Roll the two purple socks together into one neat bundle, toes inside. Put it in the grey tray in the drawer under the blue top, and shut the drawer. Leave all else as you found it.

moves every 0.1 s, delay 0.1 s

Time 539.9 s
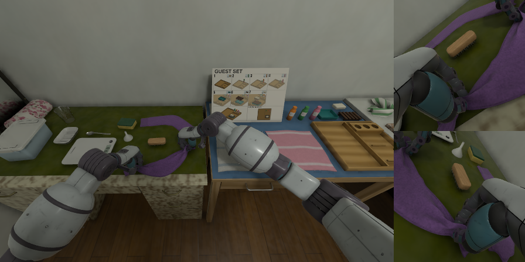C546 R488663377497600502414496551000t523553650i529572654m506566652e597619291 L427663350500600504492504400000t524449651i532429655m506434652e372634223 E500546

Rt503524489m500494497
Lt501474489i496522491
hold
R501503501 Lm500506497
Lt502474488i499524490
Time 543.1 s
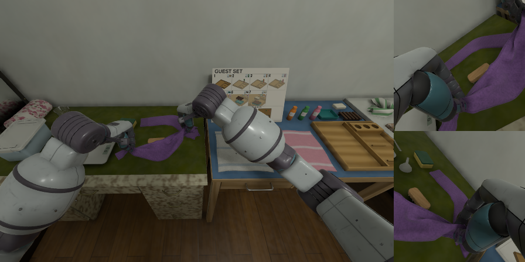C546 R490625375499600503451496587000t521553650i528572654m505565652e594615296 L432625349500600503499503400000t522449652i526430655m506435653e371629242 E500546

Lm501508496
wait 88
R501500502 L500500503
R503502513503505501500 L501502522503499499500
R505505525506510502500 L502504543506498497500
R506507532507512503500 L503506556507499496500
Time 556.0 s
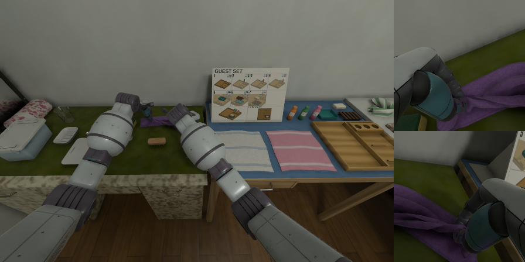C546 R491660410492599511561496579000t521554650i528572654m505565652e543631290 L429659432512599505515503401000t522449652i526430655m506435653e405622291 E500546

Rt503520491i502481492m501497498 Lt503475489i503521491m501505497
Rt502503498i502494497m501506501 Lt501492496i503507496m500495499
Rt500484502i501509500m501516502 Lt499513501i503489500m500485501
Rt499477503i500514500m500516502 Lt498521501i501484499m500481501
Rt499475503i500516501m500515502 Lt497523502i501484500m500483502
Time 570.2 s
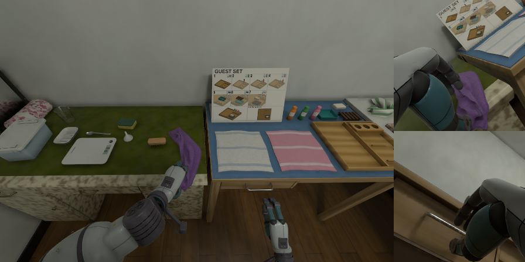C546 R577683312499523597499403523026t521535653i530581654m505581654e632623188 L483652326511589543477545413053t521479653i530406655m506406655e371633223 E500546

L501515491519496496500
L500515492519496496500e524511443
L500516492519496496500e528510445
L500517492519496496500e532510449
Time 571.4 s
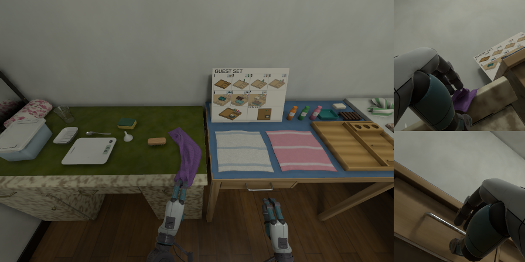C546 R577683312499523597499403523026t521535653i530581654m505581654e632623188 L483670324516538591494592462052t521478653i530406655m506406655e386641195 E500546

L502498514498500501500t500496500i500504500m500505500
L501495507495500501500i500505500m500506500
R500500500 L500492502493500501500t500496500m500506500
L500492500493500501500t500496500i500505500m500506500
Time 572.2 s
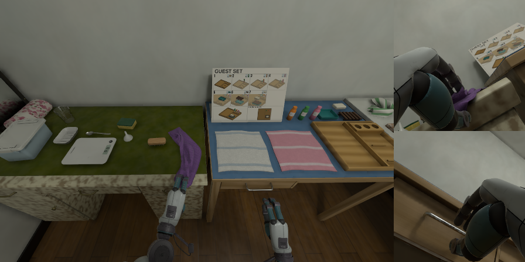C546 R577683312499523597499403523026t521535653i530581654m505581654e632623188 L484667328515550585492586450035t522472653i530415654m506418655e389642194 E500546

L500491501494500501500t500496500i500505500m500506500
L500492500494500501500t500496500i500505500m500506500
L500491500494500501500t500496500i500505500m500506500
L500491500493500502500t500496500i500505500m500506499
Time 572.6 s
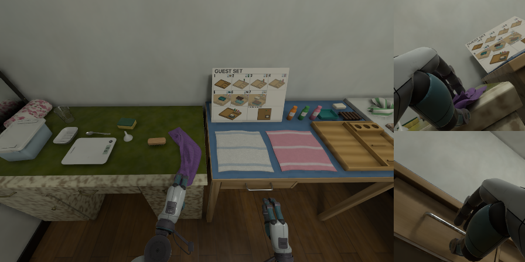C546 R577683312499523597499403523026t521535653i530581654m505581654e632623188 L484663328514558580490581443024t522467653i530421655m506425655e392643189 E500546

L500494500493500502500t500496500i500505500m500506499
L500499499493500501500t500496500i500505500m500505500
L500502499493500501500t500495500i500505500m500505500
L500502500493500501500t500495500i500505500m500505500
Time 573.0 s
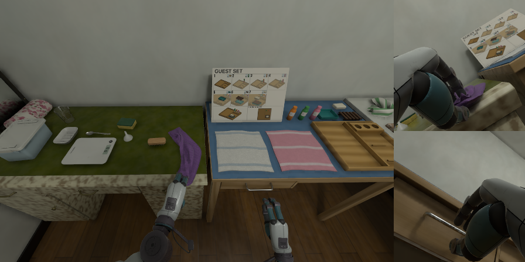C546 R577683312499523597499403523026t521535653i530581654m505581654e632623188 L484662328513566574489575435013t522463653i530427655m506432655e391643190 E500546

L500501500493500501500t499495500i500505500m500505500
L499501499493500501500t499495500i500506500m500505500
L500502499493500501500t500495500i500506500
L500501500493500501500t500494499i500507499
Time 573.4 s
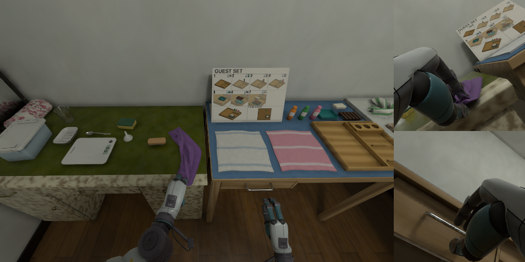C546 R577683312499523597499403523026t521535653i530581654m505581654e632623188 L484663327512573567488568428004t521459654i530432655m506437655e388642194 E500546

L500500500495500501500t500492499i500507498
Lt501491498m500504498
L500501500t502481494i499513495m500508496
Lt503469488i499520491m501512494
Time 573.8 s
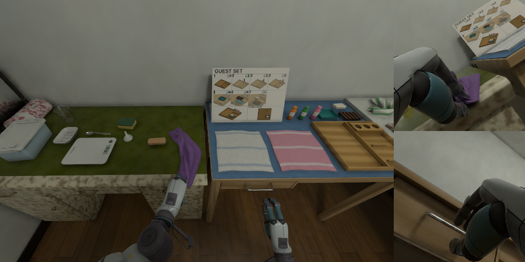C546 R577683312499523597499403523026t521535653i530581654m505581654e632623188 L484663327511577563487564424002t521458654i530435655m506437655e386642197 E500546

Lt504464485i498524489m501513493
hold
Li492519491
Li495522490m503509495
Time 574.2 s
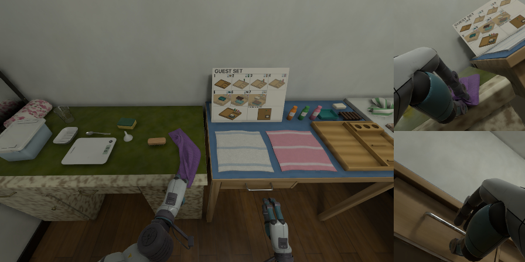C546 R577683312499523597499403523026t521535653i530581654m505581654e632623188 L484663327511577563487564424000t520454653i533437655m504441654e386642197 E500546

hold
Li497524489
hold
L500499500499500500500
L499493500494499501500t505467486
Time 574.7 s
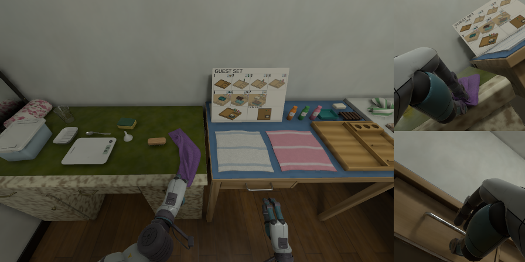C546 R577683312499523597499403523026t521535653i530581654m505581654e632623188 L484663327511577563487564424000t520454653i531436655m504440654e386642197 E500546

L499486500487499502500
L500482500482500503500
L500483499480500504500
L500484500480500504500
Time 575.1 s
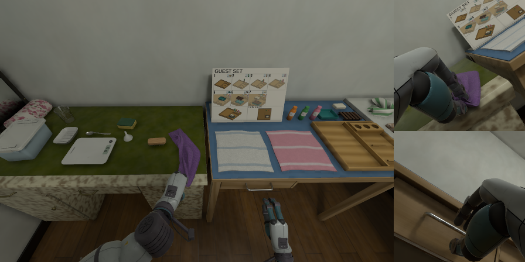C546 R577683312499523597499403523026t521535653i530581654m505581654e632623188 L484658327508587549486549414000t520454653i532436655m504440654e384641206 E500546

L501486501480500504500
L502489504480500504500e510503547
L502492506480500504500e513503548
L501494508480501503500
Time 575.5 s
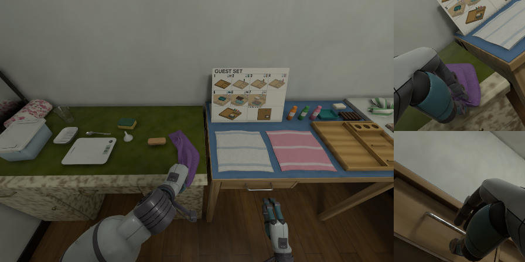C546 R577683312499523597499403523026t521535653i530581654m505581654e632623188 L484654326504597524483524404000t520454653i532436655m504440654e385642223 E500546

L501495508480501503500
L501494508481500504500
L502494508481500504500
L502496511481500504500
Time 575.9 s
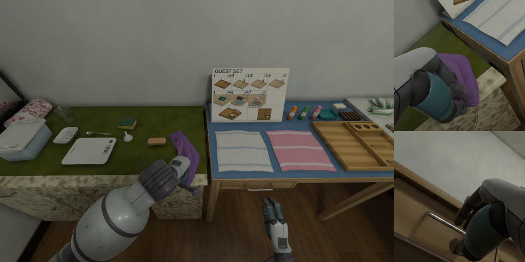C546 R577683312499523597499403523026t521535653i530581654m505581654e632623188 L485652328499600497482497402000t520454653i532436655m504440654e392643241 E500546

L502497514480500504500
L504499516480501504500
L504500519481501504500e525493542
L505501520481500504500e518487544
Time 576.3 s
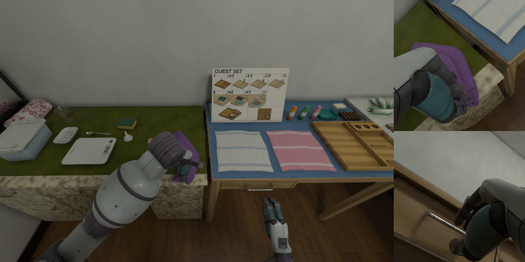C546 R577683312499523597499403523026t521535653i530581654m505581654e632623188 L486651332494595471481470406000t520454653i532436655m504440654e402642257 E500546

L505502520482500504500e511481546
L506506522484501503500e506478543
L506511525487501502500e502478538
L506515527492501501500e497476533
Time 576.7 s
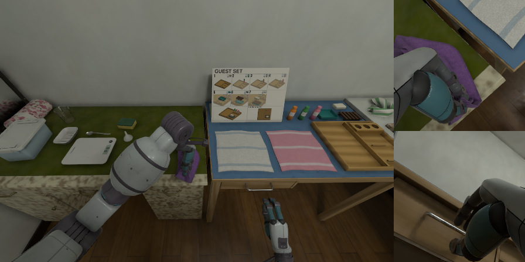C546 R577683312499523597499403523026t521535653i530581654m505581654e632623188 L488652339488585449482448417000t520454653i532436655m504440654e408636274 E500546

L506517525496500501500e492476528
L503512517499500500500t504474490i497517492m502505496e492483518
Lt502491497i498502498m501494499
Lt501504500i499490500m501486501
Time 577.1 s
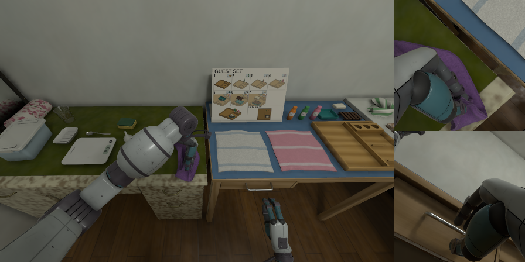C546 R577683312499523597499403523026t521535653i530581654m505581654e632623188 L490657347487581444482442421000t520454653i530435655m505439654e406626286 E500546

L500500499t502507500i501488499m501486500
Lt502508501m501488501
Lm501495500
Lt500501500i500499500m500499500
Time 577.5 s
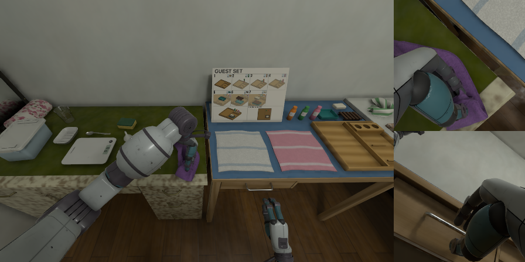C546 R577683312499523597499403523026t521535653i530581654m505581654e632623188 L490657347487582444482443420016t521460653i530423654m506424655e406626286 E500546

Li500501500
Li500502500
L500499501t500502500i500499500m500499500
L502495505t500504500i500496500m500496500e498491509
L503489510t500502500i500498500m500498500e494482517
L503484511503500499500t500504500i500496500m500496500e487477518
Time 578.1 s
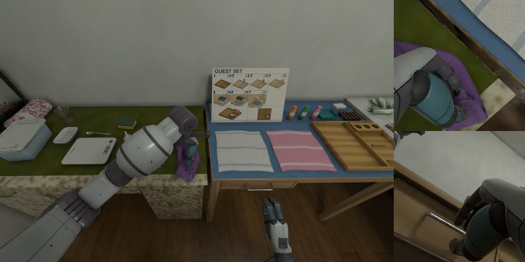C546 R577683312499523597499403523026t521535653i530581654m505581654e632623188 L490656348487582444482443420021t521462653i530421654m506421654e406626287 E500546

L501484507507500498500t500505500i500495500m500495500e481479511
L499486498512501497500t500505500e476489498
L497488490515501496500e474498486
L497491485517502495500
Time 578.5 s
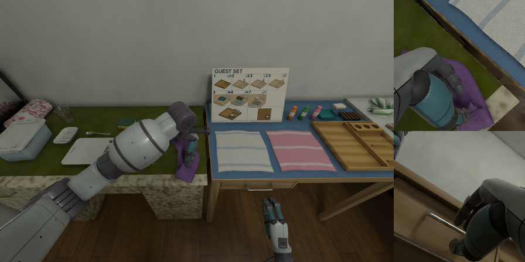C546 R577684312499523597499403523026t521535653i530581654m505581654e632623188 L491650350489588455480453414031t521467653i530416654m506416654e399618292 E500546

L496490485517502495500
L496492485517502495500
L496492486517501496500
L497492486517501496500e481509470
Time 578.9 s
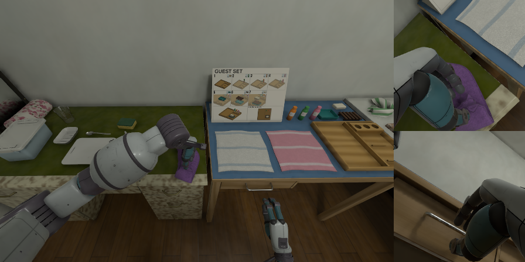C546 R577683312499523597499403523026t521535653i530581654m505581654e632623188 L489647346494597478475477406032t521468653i530416654m506416654e388619283 E500546

L497492485517502495500e482510468
L496493485517502495500
L496494486516501496500
L498495491511501497500
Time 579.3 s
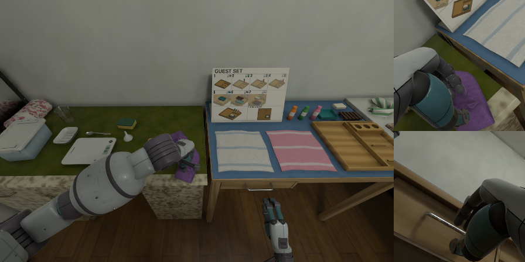C546 R577683312499523597499403523026t521535653i530581654m505581654e632623188 L488644341500600502473502404032t521468653i530416654m506416654e380622271 E500546

hold
L500501500
hold
hold
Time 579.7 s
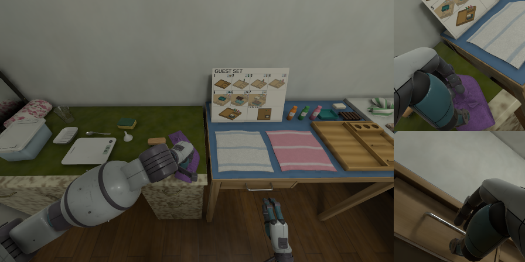C546 R577683312499523597499403523026t521535653i530581654m505581654e632623188 L488643340502600509472509404032t521468653i530416654m506416654e376623265 E500546

hold
L495511496499503501500
L491523493497506501500
L490529492497507501500
L492527494498506500500
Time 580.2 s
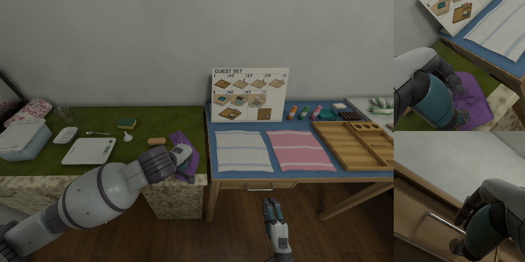C546 R577683312499523597499403523026t521535653i530581654m505581654e632623188 L486647338501600507468507405032t521468653i530416654m506416654e374622263 E500546

L495524496498504500500
L498522498e495499493
L500520500
L500518500t500498500i500501500m500502500
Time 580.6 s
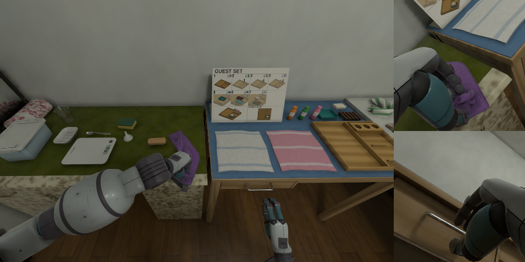C546 R577683312499523597499403523026t521535653i530581654m505581654e632623188 L484657336501600504463504407032t521468653i530416654m506416654e370621259 E500546

L500512501t500495500i500504500m500505500
L500505503
L501502503t500495500i500504500m500504500
L501502503t500496500i500505500m500504500
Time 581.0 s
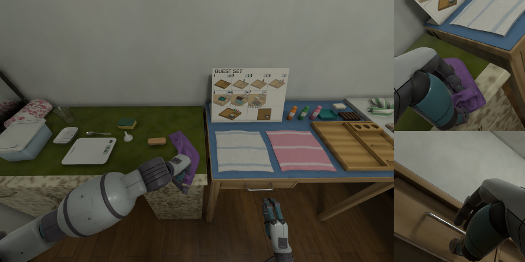C546 R577683312499523597499403523026t521535653i530581654m505581654e632623188 L484662337502600504463505407025t521465653i530419654m506420654e371622258 E500546

L501502503499500500500t500496500m500504500
L501502503t500496500i500504500m500504501
L501502503498500501500t500495500i500505500m500504501
L501502504t500495500i500505500m500504500
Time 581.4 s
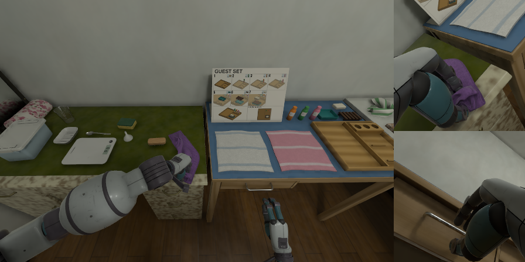C546 R577683312499523597499403523026t521535653i530581654m505581654e632623188 L485662338502600504463504407017t521461653i530423655m506424654e371622258 E500546

L501502504t500494500i500505500m500505500
L501502504498500500500t500493499i500505500m500505500
L501502504498500501500t500498499i500505500m500504500
L501503503498500501500i500506500m500505500
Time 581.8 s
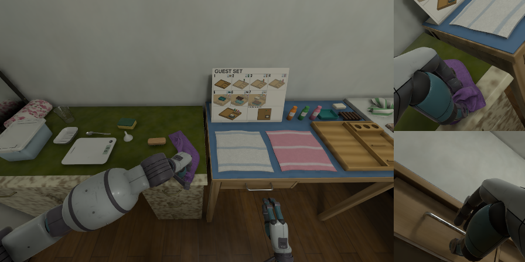C546 R577683312499523597499403523026t521535653i530581654m505581654e632623188 L485662340501600502462502407010t521459654i530428655m506429654e372622260 E500546

L501503502i500507499m500505500
L500501502498499501500i500507499m500505500
L502492507494498502500i500507499m500505500
L504481514489497504500t501490498i499505498m500502499
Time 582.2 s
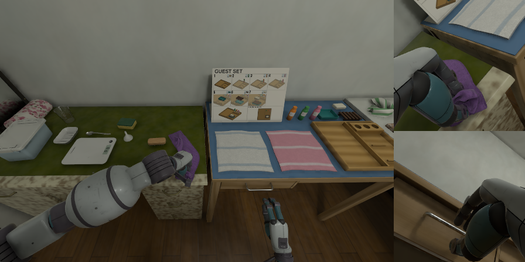C546 R577683312499523597499403523026t521535653i530581654m505581654e632623188 L485661341500600500463500407008t521462654i530434655m506434655e374623262 E500546

L507476522486497505500t503477494i499512495m500506497
L509479527484496506500t504465488i498519491m501509495e532490549
L511489530483496506500t505463485i498521490m501511494e537490549
L511498532482496506500
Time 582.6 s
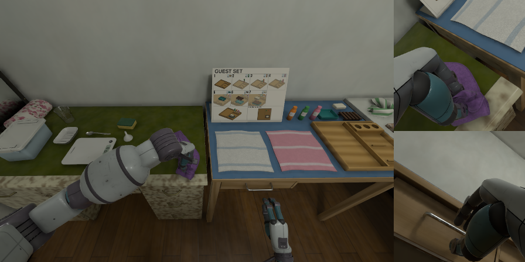C546 R577683312499523597499403523026t521535653i530581654m505581654e632623188 L487654347494598482467482407002t521459654i532437654m505435655e383620277 E500546

L510511529482496506500i494518492m501512494
L508517525483496506500t505467486
L505514514489497504500t505477491i497509495m501505496
L502505506t504496498i501490501m500491499
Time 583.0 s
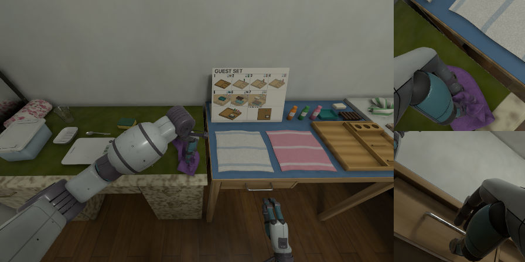C546 R577683312499523597499403523026t521535653i530581654m505581654e632623188 L491657357488590458475456414000t518457653i529438655m506435655e399618292 E500546

Lt504510500i501480500m500487499
Lt503514501i500479501m500484500
Lt501516501i500483499m500485501
Lt500508501i500493500m500492501
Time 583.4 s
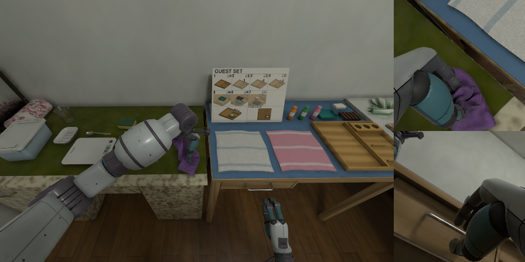C546 R577683312499523597499403523026t521535653i530581654m505581654e632623188 L492658359487588454477453415021t522463653i530421655m506422654e401618294 E500546

Lt500501500i500500499m500498500
L500500500i500502500
L500498501
L501496503
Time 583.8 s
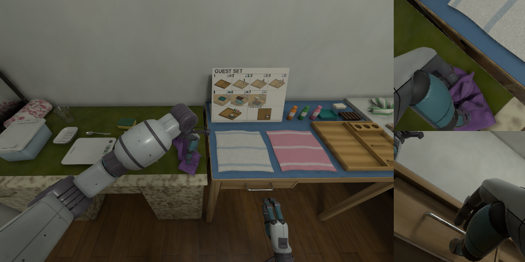C546 R577683312499523597499403523026t521535653i530581654m505581654e632623188 L492658359487588455477453415034t522469653i530415654m506415654e401618294 E500546

L501492505m500500501
L501488505
L500479501503501499500
L499473495507501498500
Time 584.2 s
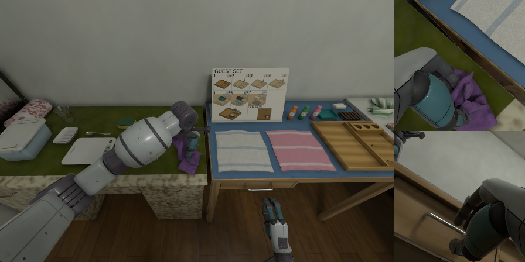C546 R577683312499523597499403523026t521535653i530581654m505581654e632623188 L492655360487588455477453415033t522469653i530415654m506415655e402616295 E500546

L497477490512501496500
L496486488515501495500
L495493487516502495500
L496494487517502495500e472504475
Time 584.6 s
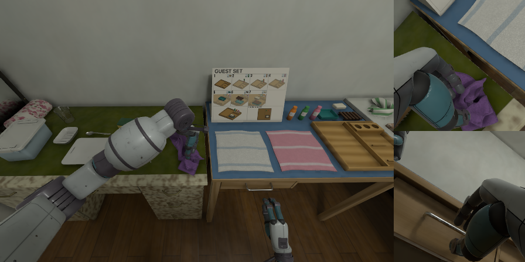C546 R577683312499523597499403523026t521535653i530581654m505581654e632623188 L491646358491595469473467409033t522469653i530415654m506415655e395616291 E500546

L496495487517502494500
L496495487517502494500
L496495488517502494500
L497495489516502495500
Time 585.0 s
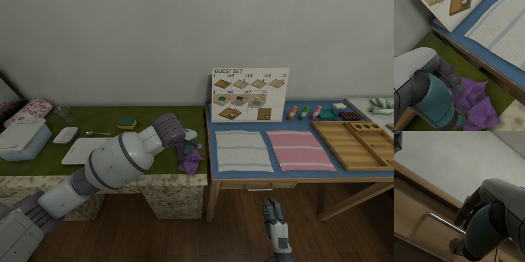C546 R577683312499523597499403523026t521535653i530581654m505581654e632623188 L490644354498600492470492405033t522469653i530415654m506415655e384618280 E500546

L498498492511501497500
hold
L500501500
hold
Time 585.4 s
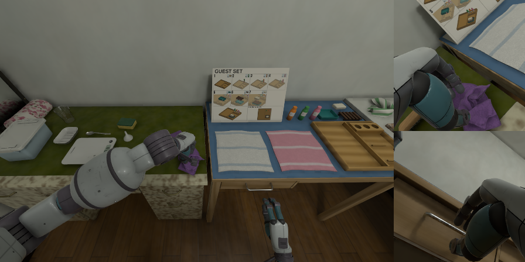C546 R577683312499523597499403523026t521535653i530581654m505581654e632623188 L489643352503600509468509406033t522469653i530415654m506415655e379620272 E500546

hold
L509504506499494500500i500499500m500499499
L518507513498487500500
L525509516497483500500m500499500e544518519
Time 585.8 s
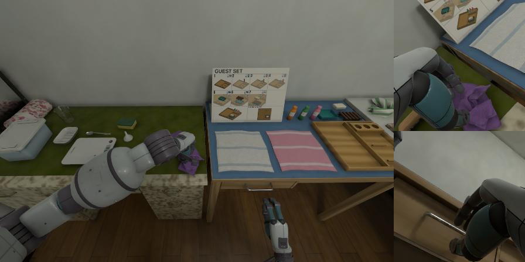C546 R577683312499523597499403523026t521535653i530581654m505581654e632623188 L490643353503600508471508405033t522469653i530415654m506415655e381621273 E500546

L525509517498482501500e545515519
L523511516498483501500
L520513515499484501500
L513517513499488501500
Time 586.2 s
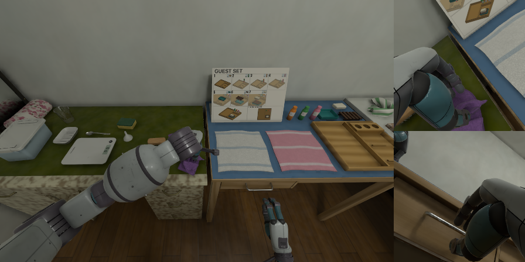C546 R577683312499523597499403523026t521535653i530581654m505581654e632623188 L499647359501600504494504400034t522469653i530415654m506414655e398628280 E500546

L506519511500491500500
L501514506500495500500
L500506502
hold
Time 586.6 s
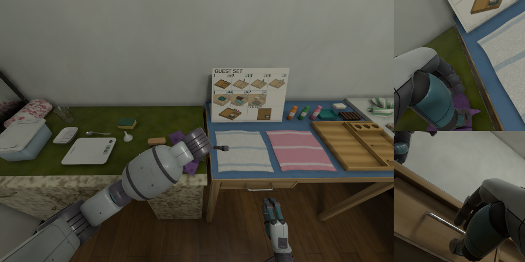C546 R577683312499523597499403523026t521535653i530581654m505581654e632623188 L503654363500600503507503400034t522469653i530415654m506414655e407631280 E500546

hold
L500509497
L500517495501500500500
L499520495e497504493
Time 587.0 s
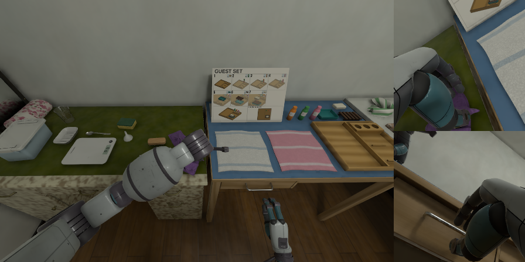C546 R577683312499523597499403523026t521535653i530581654m505581654e632623188 L503656362500600503507503400034t522469653i530415654m506414655e407632280 E500546

L499514499e497501496
L500508500
L501504500500500500500
hold
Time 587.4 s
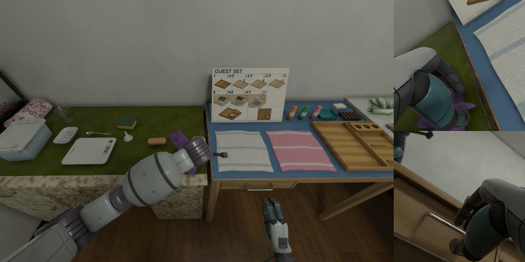C546 R577683312499523597499403523026t521535653i530581654m505581654e632623188 L503661362500600504507504400034t522469653i530415654m506414655e406633277 E500546

L500500500t500499500i500501500m500502500
Lt500495500i500504500m500505500
Lm500505500
Lt500496500i500504500m500505500
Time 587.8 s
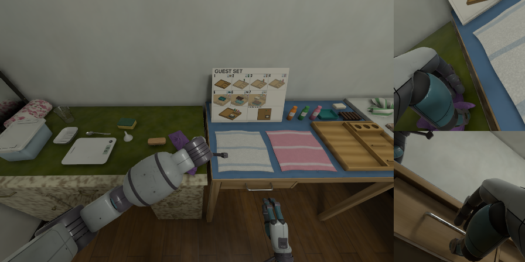C546 R577683312499523597499403523026t521535653i530581654m505581654e632623188 L503661362500600504507504400029t522466653i530417654m506417655e406633277 E500546

Lt500496500i500504500m500505500
Li500504500m500505500
Lt500496500i500504500m500506500
Lt499496500i500505500m500506500
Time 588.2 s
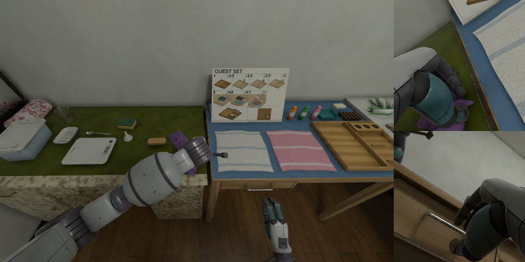C546 R577683312499523597499403523026t521535653i530581654m505581654e632623188 L503661362500600504507504400019t522462653i530422654m506424655e406633277 E500546

Lt499496500i500505500m500506500
Lt500496500i500505500m500506500
Lt500496500i500505500m500506500
Lt500496500i500505500m500506500
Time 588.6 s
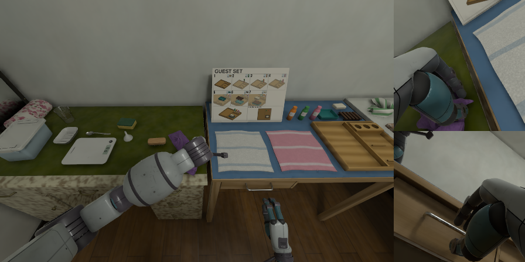C546 R577683312499523597499403523026t521535653i530581654m505581654e632623188 L503661362500600504507504400008t521457653i530427655m506431655e406633277 E500546

Lt500496500i500505500m500506499
Lt500495500i500505500m500506499
Lt500495500i500505500
Lt500495500i500506500m500503500
